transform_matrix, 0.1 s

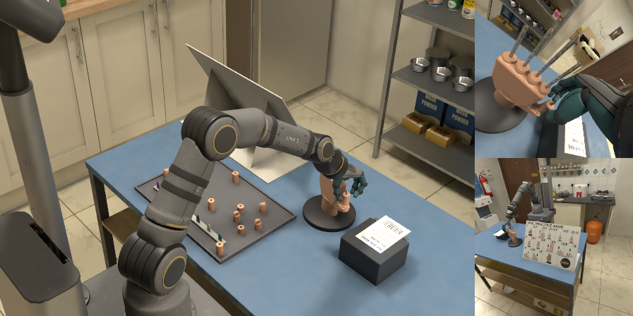R 617 -5 118, 3 1 -100, 96 -29 3, 29, tips 13 18 104, 20 60 105, 5 60 105. Base. Camera -356 -737 1111, 52 61 -59, 76 -65 0
matrix: 0.289 0.957 0.033 0.617 0.957 -0.289 0.009 -0.005 0.019 0.029 -0.999 0.118; gripper: 0.029; thumb: 0.013 0.018 0.104; index: 0.020 0.060 0.105; middle: 0.005 0.060 0.105
base: 0.000 0.000 0.000

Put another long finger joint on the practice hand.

matrix: 0.289 0.957 0.033 0.617 0.957 -0.289 0.009 -0.006 0.018 0.029 -0.999 0.123; thumb: 0.013 0.019 0.104; middle: 0.005 0.059 0.105
